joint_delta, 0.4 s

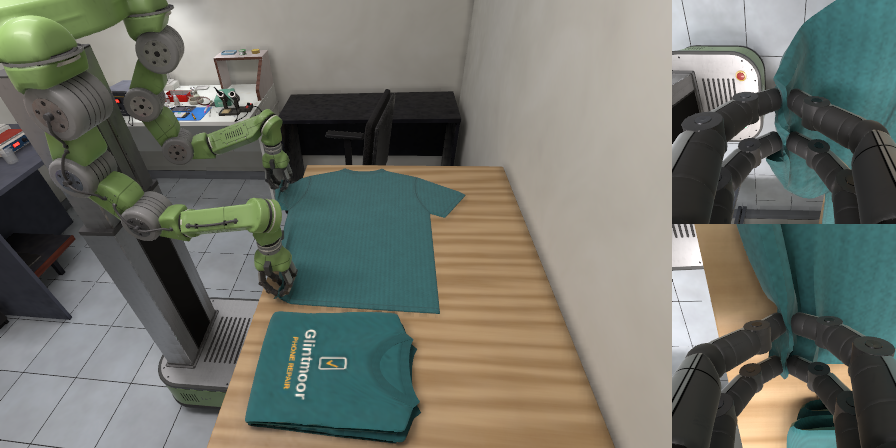R joints 4 -21 49 73 135 126 132, 440 -223 33, 0 0 -100, 100 -2 0, 0, tips 18 -4 147, 18 12 146, -18 8 147, -18 -8 147. L joints 16 -35 39 100 132 130 -64, 330 268 32, 0 1 -100, 100 -2 0, 0, tips 19 8 147, 18 -8 147, -18 -8 147, -18 9 147. Torso joints 823. Base. Camera 718 -868 809, -13 76 -64, 99 11 -7

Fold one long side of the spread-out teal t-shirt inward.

R500503498497502498501500t500531478i500458470m500456467r500542468 L499503500497500500501500t500469480i500543467m500542468r500456467 B499500500
